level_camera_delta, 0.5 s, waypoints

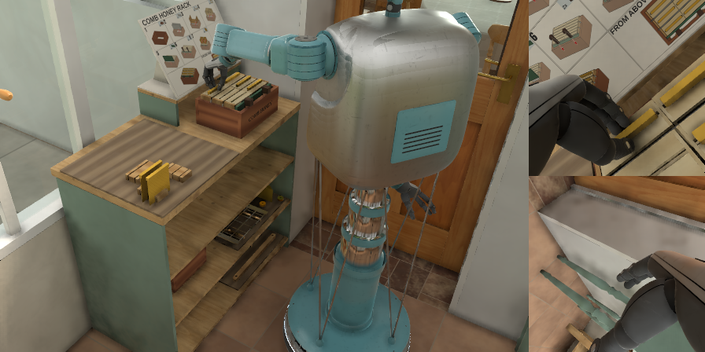R 599 1211 1478, 40 52 -75, 76 27 59, 96, tips 15 -12 123, 21 106 124, 4 106 125. L -154 887 1802, -3 100 5, 85 5 -53, 14, tips 15 -32 124, 23 -61 125, 6 -61 126. Base. Camera 1822, 2 58 81, 100 -3 0

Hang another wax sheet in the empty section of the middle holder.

R500500500 L499481497500500500503t500502500i500498500m500497500 B500500500
